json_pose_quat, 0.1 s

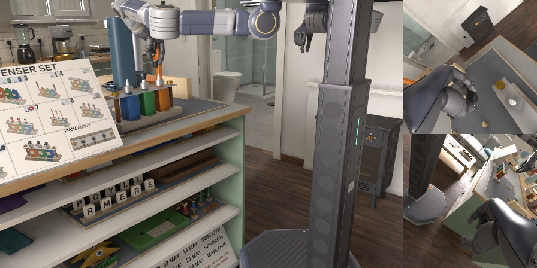R 270 -438 1094, 0 0 -100, -4 100 0, 18, tips 15 24 124, 15 70 126, 7 43 74, -10 40 66, -21 39 59. L 520 294 1099, 0 0 -100, 1 100 0, 15, tips 15 -31 124, 24 -59 126, 5 -62 125, -10 -43 56, -22 -42 51. Base. Camera -574 1143 1247, 67 -67 -32, -71 -70 -3
{"right": {"position": [0.270, -0.438, 1.094], "rotation": [0.001, 0.020, -1.000, 0.000], "gripper": 0.018, "thumb": [0.015, 0.024, 0.124], "index": [0.015, 0.070, 0.126], "middle": [0.007, 0.043, 0.074], "ring": [-0.010, 0.040, 0.066], "little": [-0.021, 0.039, 0.059]}, "left": {"position": [0.520, 0.294, 1.099], "rotation": [0.000, 0.005, 1.000, 0.002], "gripper": 0.015, "thumb": [0.015, -0.031, 0.124], "index": [0.024, -0.059, 0.126], "middle": [0.005, -0.062, 0.125], "ring": [-0.010, -0.043, 0.056], "little": [-0.022, -0.042, 0.051]}, "base": [0.000, 0.000, 0.000]}

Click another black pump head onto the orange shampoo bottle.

{"right": {"rotation": [0.001, 0.020, -1.000, -0.001], "index": [0.015, 0.071, 0.126], "middle": [0.007, 0.043, 0.075]}, "left": {"position": [0.497, 0.309, 1.104], "rotation": [-0.003, 0.083, 0.997, -0.001], "gripper": 0.000, "thumb": [0.017, -0.051, 0.117], "index": [0.022, -0.048, 0.122], "middle": [0.005, -0.053, 0.121], "little": [-0.021, -0.041, 0.051]}}
